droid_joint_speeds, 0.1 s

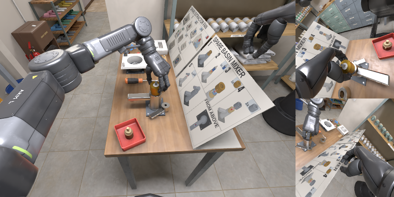R joints 106 48 -76 94 90 -79 19, 521 -193 333, 0 0 -100, 87 49 0, 10, tips 15 34 124, 24 60 125, 6 59 125, -10 41 66, -22 39 59. L joints 87 22 -80 58 119 -92 -85, 521 87 143, 0 0 -100, 53 85 0, 45, tips 15 -15 124, 24 -75 126, 6 -76 126, -10 -43 56, -22 -42 51. Torso joints 306. Base. Head 13 46. Camera 85 18 547, 65 16 -74, 23 -97 -1

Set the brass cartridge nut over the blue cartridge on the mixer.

[0.01, 0.00, 0.00, 0.00, 0.00, 0.00, 0.00, 0.89, 0.000, 0.000, 0.000, 0.000, 0.000, 0.000, 0.000, 0.000, 0.000, 0.000, 0.000, 0.000, 0.000, 0.000, 0.000, 0.00, 0.71, -0.14, 1.23, -0.31, 1.39, 2.08, 0.48, 0.002, 0.021, 0.000, 0.001, -0.036, 0.001, -0.003, -0.031, 0.001, 0.003, -0.001, 0.010, 0.000, 0.000, 0.000, -0.002, 0.000, 0.000, 0.00, 0.00, 0.00]
